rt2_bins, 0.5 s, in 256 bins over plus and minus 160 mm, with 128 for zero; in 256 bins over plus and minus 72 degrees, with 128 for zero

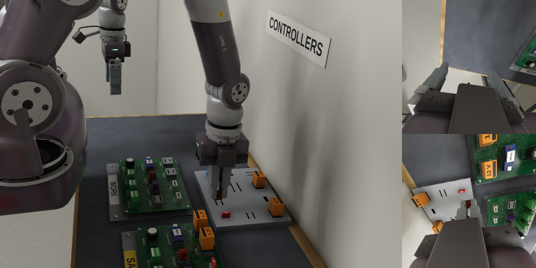R 402 -89 66, 0 -1 -100, -100 8 0, 11. L 245 357 146, -1 0 -100, 0 -100 0, 94. Base. Camera 126 -764 540, 29 85 -43, 95 -29 7

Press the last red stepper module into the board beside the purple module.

0 51 163 124 128 128 129 255 128 128 128 128 128 128 0 128 128 128
